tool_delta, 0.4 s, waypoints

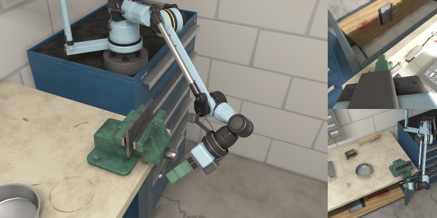R 40 623 526, -71 69 -13, -35 -50 -79, 0. Camera 639, 2 61 79, 100 -3 0

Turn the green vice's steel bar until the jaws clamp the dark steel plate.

R462532466500499500500
